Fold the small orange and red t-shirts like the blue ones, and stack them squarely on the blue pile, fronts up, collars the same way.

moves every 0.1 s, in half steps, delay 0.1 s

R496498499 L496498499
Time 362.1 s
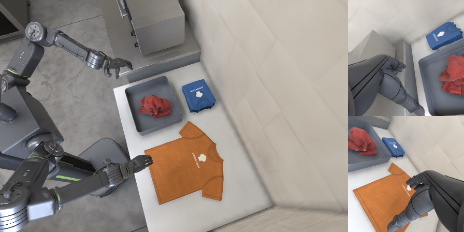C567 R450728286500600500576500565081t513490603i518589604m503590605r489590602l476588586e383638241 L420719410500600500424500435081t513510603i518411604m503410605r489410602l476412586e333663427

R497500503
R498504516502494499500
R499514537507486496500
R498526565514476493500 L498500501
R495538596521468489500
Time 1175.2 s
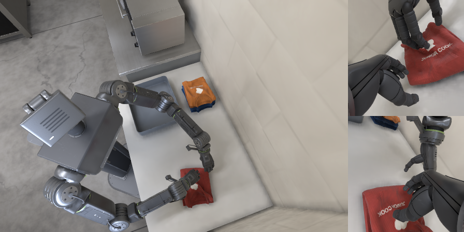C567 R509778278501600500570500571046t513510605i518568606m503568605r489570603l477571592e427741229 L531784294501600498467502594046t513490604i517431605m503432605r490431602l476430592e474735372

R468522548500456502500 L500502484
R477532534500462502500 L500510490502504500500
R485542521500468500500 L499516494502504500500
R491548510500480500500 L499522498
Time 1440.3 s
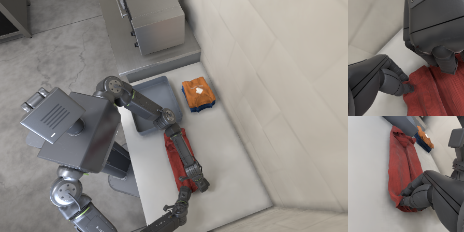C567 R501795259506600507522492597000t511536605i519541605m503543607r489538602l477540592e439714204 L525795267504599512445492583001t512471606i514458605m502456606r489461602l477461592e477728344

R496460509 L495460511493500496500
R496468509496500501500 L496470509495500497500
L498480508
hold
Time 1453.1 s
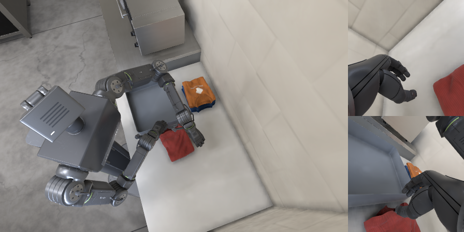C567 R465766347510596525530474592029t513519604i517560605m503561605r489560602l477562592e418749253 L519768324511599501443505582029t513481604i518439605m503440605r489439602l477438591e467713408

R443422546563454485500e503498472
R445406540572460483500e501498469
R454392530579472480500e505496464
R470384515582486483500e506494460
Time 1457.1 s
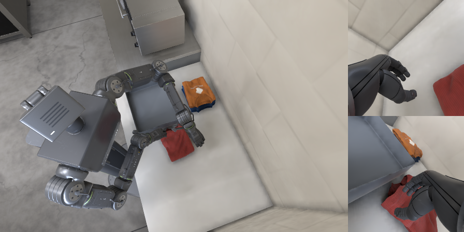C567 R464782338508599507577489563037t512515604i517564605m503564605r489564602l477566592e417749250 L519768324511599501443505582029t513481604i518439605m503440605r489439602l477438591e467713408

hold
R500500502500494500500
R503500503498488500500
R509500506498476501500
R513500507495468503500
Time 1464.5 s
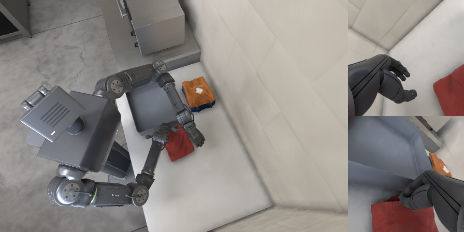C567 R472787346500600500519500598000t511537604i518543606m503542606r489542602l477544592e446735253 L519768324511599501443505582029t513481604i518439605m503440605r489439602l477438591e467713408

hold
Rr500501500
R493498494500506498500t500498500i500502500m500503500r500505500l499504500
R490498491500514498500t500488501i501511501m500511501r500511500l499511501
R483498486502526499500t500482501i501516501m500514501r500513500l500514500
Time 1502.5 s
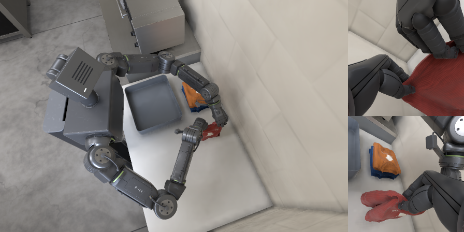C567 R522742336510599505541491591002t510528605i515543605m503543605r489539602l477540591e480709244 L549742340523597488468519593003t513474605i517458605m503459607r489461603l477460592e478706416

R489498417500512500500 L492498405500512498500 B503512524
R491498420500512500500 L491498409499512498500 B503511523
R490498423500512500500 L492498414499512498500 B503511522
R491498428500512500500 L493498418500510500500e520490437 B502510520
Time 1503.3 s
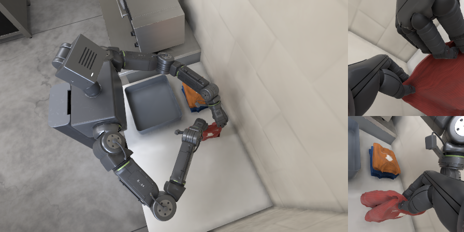C567 R522741335509599506541491591002t510528605i515543605m503543605r489539602l477540591e480702243 L549742339523597488468519593003t513474605i517458605m503459607r489461603l477460592e477705414

R493498451498508500500 L495498445500508500500 B502507513
R494498457498506500500 L495498453498506500500 B502506512
R494498464500506500500 L496498458499506498500 B501505510
R495498470 L496498466 B501504509
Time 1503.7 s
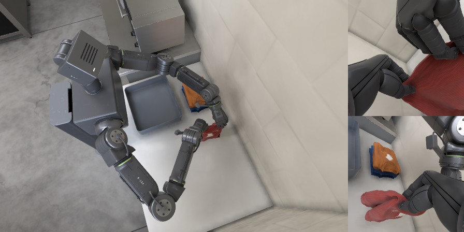C567 R522741335510599505541492591002t510528605i515543605m503543605r489539602l477540591e479699243 L550742339523597488468519593003t513474605i517458605m503459607r489461603l477460592e476704412

R494498474500504500500 L495498472500504498500 B501503507
R495498480 L495496478 B501503505
L497498487500502500500
R495500495500502500500 B500501501
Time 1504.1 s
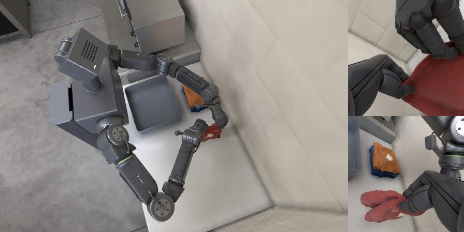C567 R522741334510599505541491591002t510528605i515543605m503543605r489539602l477540591e478696243 L549742338523596488468520593003t513474605i517458605m503459607r489461603l477460592e475704411

L497498497
R496498499
hold
hold
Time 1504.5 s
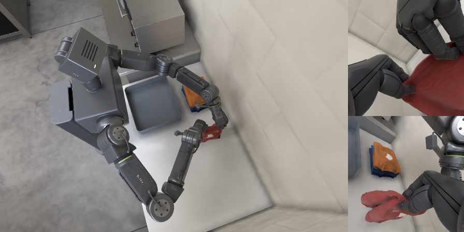C567 R521742334510599505542491591002t510528605i515543605m503543605r489539602l477540591e478696243 L549742337523596487468520593003t513474605i517458605m503459607r489461603l477460592e475704410

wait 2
R500498508500498500500 L500498510500498500500
R504496517 L503496521e502490511
R511496531500494500500 L509494537500494500500e503484521
R515494541500492500500 L515492549500492500500e504482528
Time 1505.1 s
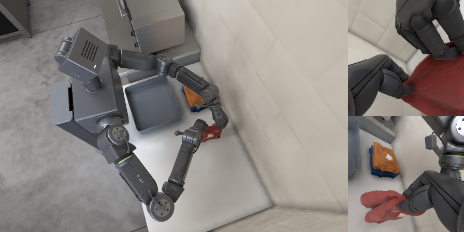C567 R522741335509599505541491591002t510528605i515543605m503543605r489539602l477540591e479697244 L550742339523597488468520593003t513474605i517458605m503459607r489461603l477460592e475703412

R517492547500492500500 L517492558500492500500
R516490551498492500500 L516492562500492500500
R516490551498492500500 L516490562500492500500
R514490553498490500500 L514488561500490498500
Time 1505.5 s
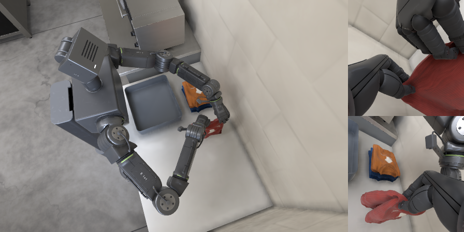C567 R525741341509599506537491592002t510528605i515543605m503543605r489539602l477540591e483700249 L552741346523597488464520591003t513474605i517458605m503459607r489461603l477460592e475701416

R514490553500490500500 L514488561500490498500
R513488555500490500500 L511488563500490498500
R511486554500492500500 L511486563500492500500
R511484556500492498500 L511486563500492500500
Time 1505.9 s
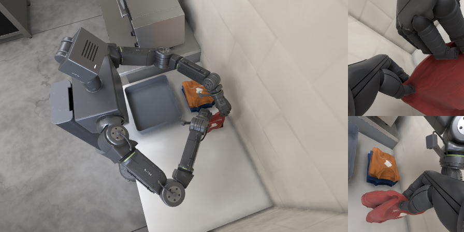C567 R528739350508599506532492594002t510528605i515543605m503543605r489539602l477540591e490703258 L555739357524596490459520589003t513474605i517458605m503459607r489461603l477460592e474701423

R509484556500494498500 L509484564500492500500
R509484556500492498500 L507484564500492500500
R507484555500494500500 L503482563500492500500
R503484556500492500500 L501484562500492500500
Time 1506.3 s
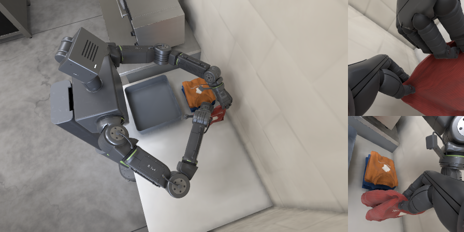C567 R530737357509599506529492595002t510528605i515543605m503543605r489539602l477540591e494704264 L557737365525596491456520587003t513474605i517458605m503459607r489461603l477460592e473700426

R498484557500494500500 L497484563
R494484558500494500500 L493486564500494500500
R490486557500494500500 L489486563500494500500
R488486557 L487488563
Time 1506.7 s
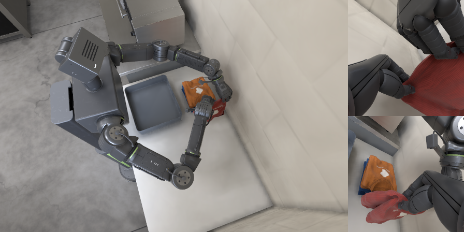C567 R530735366508599506525492597002t510528605i515543605m503543605r489539602l477540591e498705272 L557735375525596492453520586003t513474605i517458605m503459607r489461603l477460592e471700432

R486490548500496500500 L485490552500496500500
R487490538 L486492542
R488494524500498498500
L493496513500498500500
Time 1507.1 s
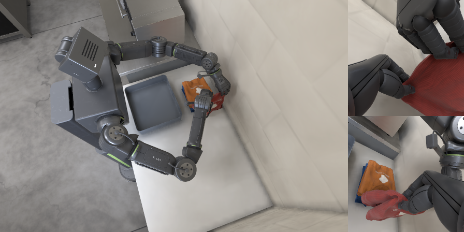C567 R529734374508599506523492597002t510528605i515543605m503543605r489539602l477540591e500705279 L556734383525597492450520585003t513474605i517458605m503459607r489461603l477460592e468700438

L495498503
hold
hold
hold
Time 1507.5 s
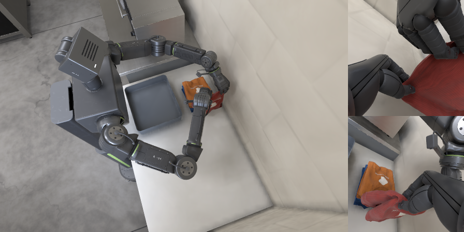C567 R529733375509599507522492597002t510528605i515543605m503543605r489539602l477540591e500705280 L555733385525597493450519584003t513474605i517458605m503459607r489461603l477460592e467700440

hold
hold
hold
R498498500
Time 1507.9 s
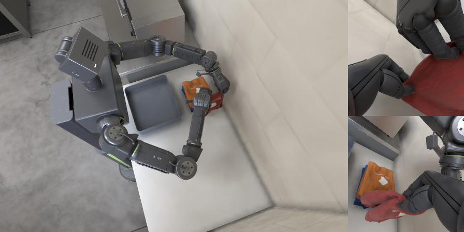C567 R529733376509599507522492597002t510528605i515543605m503543605r489539602l477540591e500705280 L555733385525597493450519584003t513474605i517458605m503459607r489461603l477460592e467700440

hold
hold
hold
hold
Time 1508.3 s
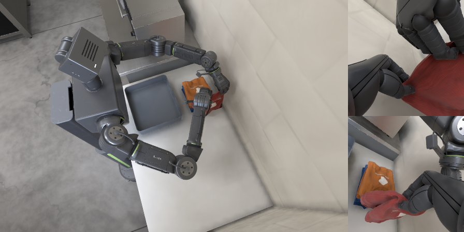C567 R529733376509599507522492597002t510528605i515543605m503543605r489539602l477540591e500705280 L555733385525597493450519584003t513474605i517458605m503459607r489461603l477460592e467700440

R496504499 L498504501
R496512499 L498512501
R496524499 L498524501
R496532501 L498530501
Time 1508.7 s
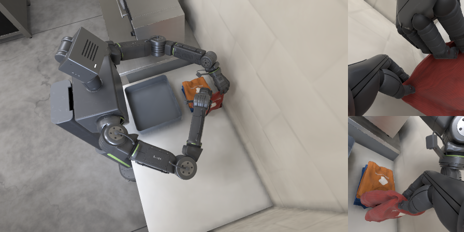C567 R529734375509599507522492597002t510528605i515543605m503543605r489539602l477540591e500706280 L555734385525597493450519584003t513474605i517458605m503459607r489461603l477460592e467700439

R495536505 L497536503
R493536511 L494536509
R491528518 L491528518
R488520526 L487520528
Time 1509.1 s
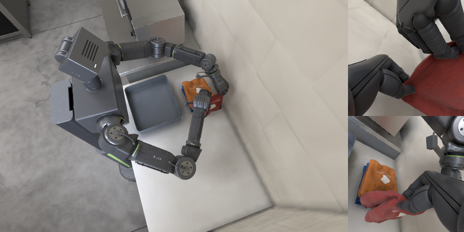C567 R528739376509599507522492597002t510528605i515543605m503543605r489539602l477540591e499708280 L555739385525597493450519584003t513474605i517458605m503459607r489461603l477460592e466703439

R486510534 L486510534
R483506537 L485504537
R482502539 L484500539
R484500539 L484498539
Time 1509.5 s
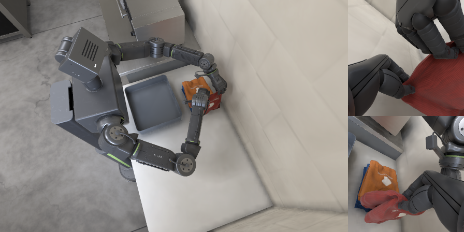C567 R527742381509599507522492597002t510528605i515543605m503543605r489539602l477540591e499710284 L554742390525597493450519584003t513474605i517458605m503459607r489461603l477460592e464704441

R484498539e507498537 L484498541
R484498539 L484498539
R484496539 L484498541
R482498539 L482498539
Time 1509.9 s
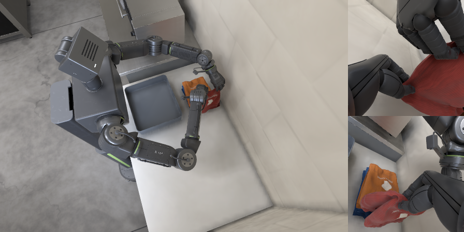C567 R525742387509599506522492597002t510528605i515543605m503543605r489539602l477540591e500710289 L551742396525596493450520584003t513474605i517458605m503459607r489461603l477460592e461705445

R482496539 L482496541
R482496539 L484496539
R482496539 L484496539
R485498537 L485496537
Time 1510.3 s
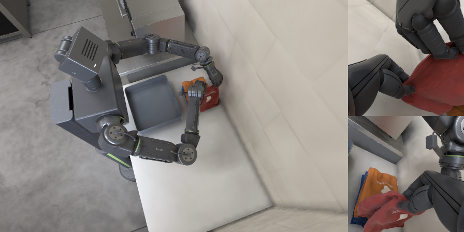C567 R523742393509599506522492597002t510528605i515543605m503543605r489539602l477540591e501711295 L549742402525597493450519584003t513474605i517458605m503459607r489461603l477460592e458705449

R485502537 L484500539
R485506537 L485504537
R483510535 L485510537
R484516533 L485514535e486502513
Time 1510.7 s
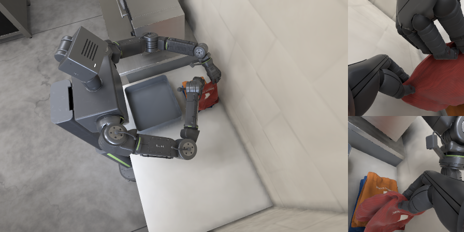C567 R521742399509599506522492597002t510528605i515543605m503543605r489539602l477540591e501711300 L547742408525597493450520584003t513474605i517458605m503459607r489461603l477460592e455705452

R484520531 L486520532e487504511
R487522530 L487522530e489504510
R488520524 L490522524
R491516518 L491516518
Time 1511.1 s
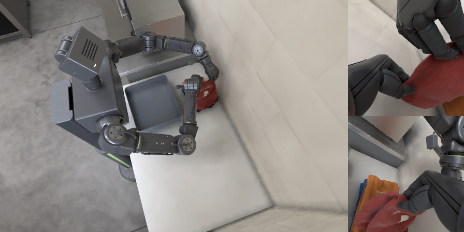C567 R519745404509599506522492597002t510528605i515543605m503543605r489539602l477540591e500713305 L545745414525596493450520584003t513474605i517458605m503459607r489461603l477460592e452706454

R493510511 L493510511
hold
hold
hold
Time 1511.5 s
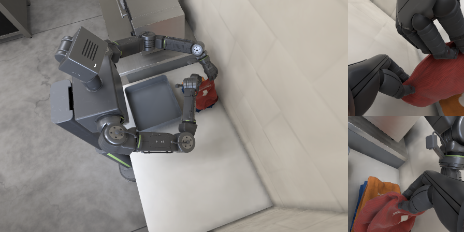C567 R518748407509599506522492597002t510528605i515543605m503543605r489539602l477540591e499714308 L544748416525597493450520584003t513474605i517458605m503459607r489461603l477460592e451707455

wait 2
R495502503 L497502503
R492506508 L494506509
R490514516 L492514517
R488518522 L488518522
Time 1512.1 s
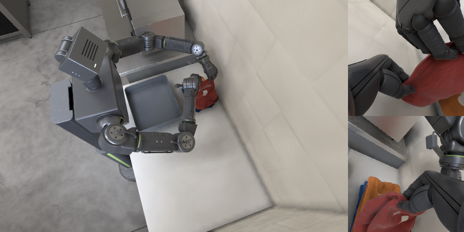C567 R517748408509599506522492597002t510528605i515543605m503543605r489539602l477540591e499714309 L544748417525597493450519584003t513474605i517458605m503459607r489461603l477460592e450707455

R488522526 L488522526
R487524528 L487524528
R485526529 L487526530
R487528528 L487526530
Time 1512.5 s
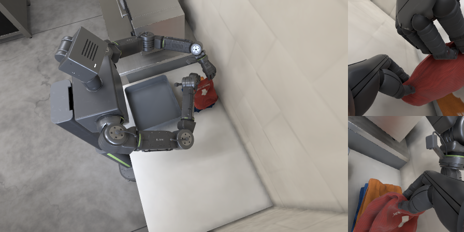C567 R516751411509599506522492597002t510528605i515543605m503543605r489539602l477540591e498715312 L542751421525597493450519584003t513474605i517458605m503459607r489461603l477460592e449708456

R485528527 L487528528
R488528526 L487528528
R488528526 L489526526
R488528526 L489528526
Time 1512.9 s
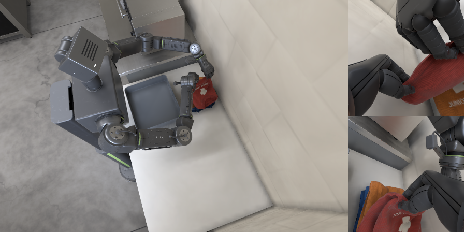C567 R514756416509599506522492597002t510528605i515543605m503543605r489539602l477540591e496717317 L541756426525597493450520584003t513474605i517458605m503459607r489461603l477460592e447710456

R488528526 L490528524
R488530524 L490528524
R488530524 L490530524
R488532522 L488530524
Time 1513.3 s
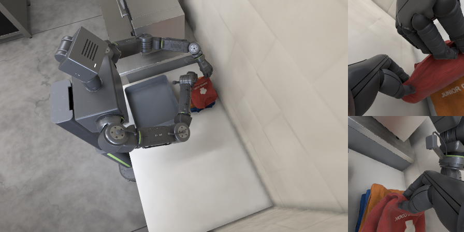C567 R513760421509599506522492597002t510528605i515543605m503543605r489539602l477540591e494718321 L539760430525597492450520584003t513474605i517458605m503459607r489461603l477460592e446712456

R488530524 L490530522
R488530522e489500530 L490528522
R488530524e492492531 L490530522
R488530524e499484531 L488530524
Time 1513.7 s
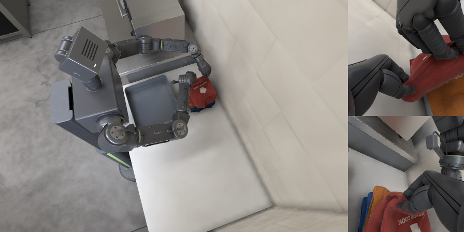C567 R511765425509599506522492597002t510528605i515543605m503543605r489539602l477540591e491720325 L538765434525597492450520584003t513474605i517458605m503459607r489461603l477460592e445713456

R488530524e500480533 L488530524
R490530522e498480534 L490530524
R490530522e491486535 L490530524
R490530522 L490530524500500500500
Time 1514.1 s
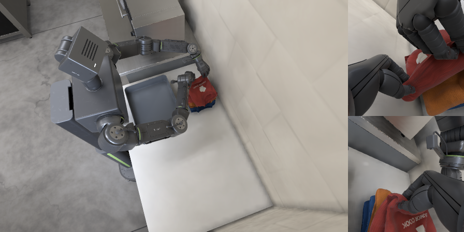C567 R510771429509599506522492597002t510528605i515543605m503543605r489539602l477540591e491717331 L536771439525597493450520584003t513474605i517458605m503459607r489461603l477460592e445715454

R488530524 L488530522
R488530524 L488528522
R489526520 L491524520
R492520515 L492518517
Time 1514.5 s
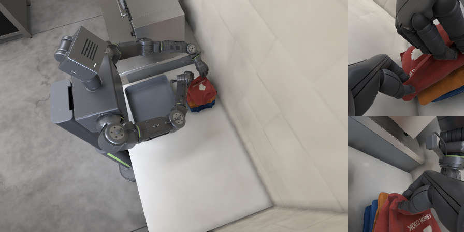C567 R509775433509599506522492597002t510528605i515543605m503543605r489539602l477540591e488717335 L535776442525597492450520584003t513474605i517458605m503459607r489461603l477460592e445716453

R494512507
hold
L498500500
hold
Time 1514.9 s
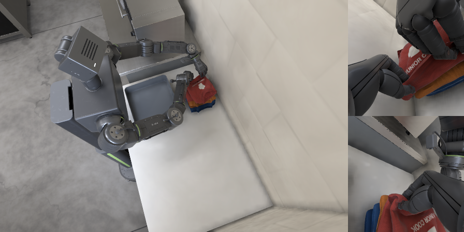C567 R508778435509599506522492597002t510528605i515543605m503543605r489539602l477540591e486717338 L534778444525597492450520584003t513474605i517458605m503459607r489461603l477460592e446717452

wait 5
Rt504525490i501488495m501495497r501499499l500502501 Lt502475491i499512495m501507496r500499500l499498500
Rt503512496i502499499m501504499r500508501l498508502 Lt501488496i501500499m501497498r500492500l498492501
Rt502496499i502513500m501513500r499519501l499516501 Lt500502499i502487501m501487499r499482500l499481501
Rt502490499i500512499m500515500r500517500l500517500 Lt500508499i503483501m501484499r499482500l501480500
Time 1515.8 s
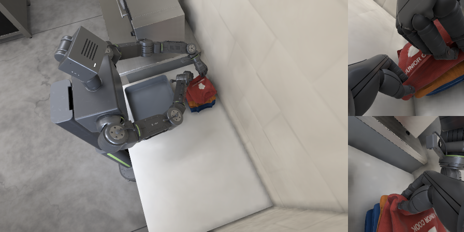C567 R508778435509599506522492597003t511529605i518544606m503545605r489541602l476543592e486717338 L534778444525597492450520584004t512473605i514457606m502457607r489459603l476458592e446717452

Rt502487500i500515499m500513500r501513499 Lt500511500i502484499m501484499r501488499l502487499
Rt501491500i500509500m500506500r501507499l501507499 Lt500508500i501491499m500491499r501494499l501494499
Rt500497500l501504499 Lt500503500i500498499m500497500r501497500
Ri500501500m500499500 Ll500499500
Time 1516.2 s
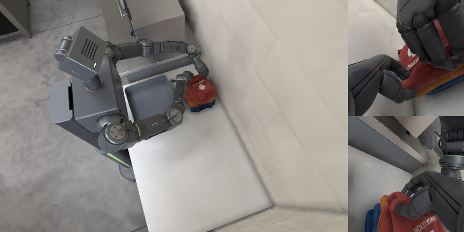C567 R508778435509599506522492597030t513518604i518560605m503561605r490559602l476560592e486717338 L534778445525597492450520584030t513482604i518439605m504439605r489441602l477439592e446717452

Ri500499500 Lt500499500
Rt500501500
hold
R499496498 L499494498
R499492498 L499492498
R498488500 L499488498
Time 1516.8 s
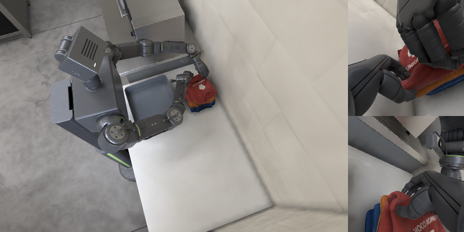C567 R508778435509599506522492597029t513519604i518560605m503560605r490561602l477562592e486717338 L534778445525597492450520584030t513482604i518440605m503439605r489440602l477438592e446717452

R496484499 L496484499
R496480499 L496480499
R496472499 L496472499
R498464501 L496464501
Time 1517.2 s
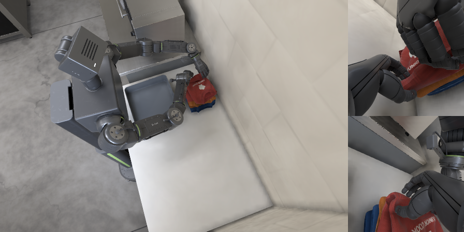C567 R508776435509599506522492597029t513519604i518560605m503560605r490561602l477562592e487717338 L534776445525597493450519584029t513481604i518440605m503439606r489440602l477438592e445716453

R497456503e516478502 L495456503
R497448503e522466501 L495448503
R495454503e524464502 L495454503
R496468501 L496466501
